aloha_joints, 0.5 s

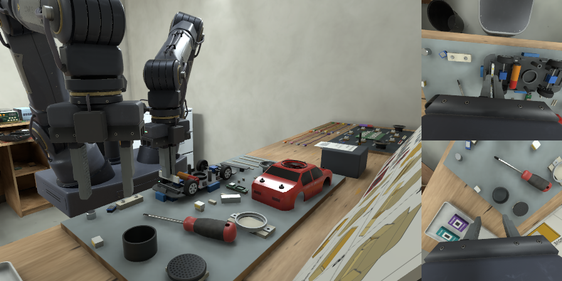R joints -1 30 -8 70 -16 78 40, 534 -320 144, 0 1 -100, 69 72 0, 48. L joints -41 45 4 86 -19 65 55, 404 -98 77, 0 1 -100, 1 100 1, 4. Torso joints 405. Base. Camera 881 -495 298, -64 74 -23, 76 65 -1
[-0.721, 0.791, 0.077, 1.494, -0.339, 1.137, 0.955, 0.03, -0.011, 0.517, -0.148, 1.229, -0.276, 1.364, 0.699, 0.44, 0.405, 0.000, 0.000, 0.000]

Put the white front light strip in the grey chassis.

[-0.718, 0.815, 0.071, 1.517, -0.345, 1.087, 0.962, 0.00, -0.011, 0.517, -0.148, 1.229, -0.276, 1.364, 0.698, 0.44, 0.405, 0.000, 0.000, 0.000]
